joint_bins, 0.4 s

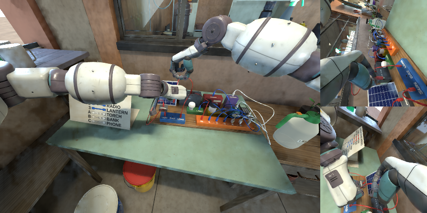R joints 118 37 -77 95 90 -65 1, 785 -12 296, 0 0 -100, 54 84 0, 0, tips 24 48 134, 28 64 136, 9 56 80. L joints 119 44 -98 119 33 -43 9, 760 4 198, 71 9 -69, -20 98 -8, 0, tips 21 -47 153, 24 -69 155, 9 -55 80. Torso joints 407. Base. Camera 230 12 586, 75 10 -66, 14 -99 0

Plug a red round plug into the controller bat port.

122 129 127 131 123 133 129 0 128 128 128 128 128 128 128 128 128 120 129 130 128 119 130 132 0 128 127 128 128 129 128 128 127 127 128 128 128 128
